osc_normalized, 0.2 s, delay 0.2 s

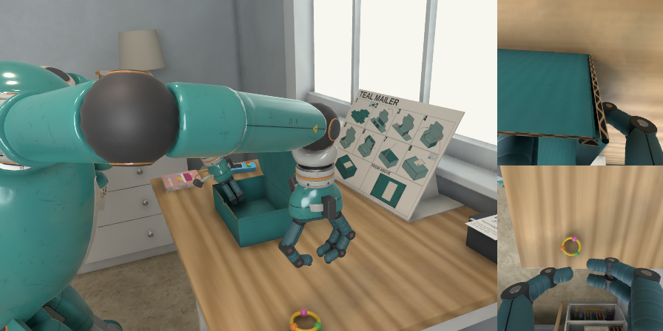R 470 -408 126, 0 0 -100, 100 5 0, 17, tips 0 -18 130, 12 16 131, -12 16 131. L 501 117 12, 38 -2 -93, 2 100 -2, 4, tips 0 14 129, 12 -7 129, -12 -8 129. Base. Camera 179 -933 524, 31 89 -34, 93 -35 -7

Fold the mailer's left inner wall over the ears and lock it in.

[0.000, 0.000, 0.000, 0.000, 0.000, 0.000, 0.73, 0.000, 0.000, 0.000, 0.000, 0.000, 0.000, 0.000, 0.000, 0.000, 0.000, 0.000, 0.000, 0.000, 0.000, 0.000, 0.85, 0.000, 0.028, 0.001, 0.000, -0.026, 0.002, 0.000, -0.026, 0.001, 0.000, 0.000, 0.000]
